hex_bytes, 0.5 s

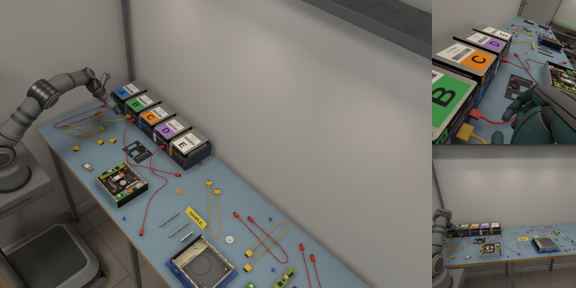R -358 1104 1251, 29 89 34, 58 11 -80, 9, tips 15 24 91, 15 54 92, 6 36 62. Base. Camera 1203, 7 72 70, 99 -10 0

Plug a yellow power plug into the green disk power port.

3D27D35FC7C6847587E2F800800800800800800800800800800800800
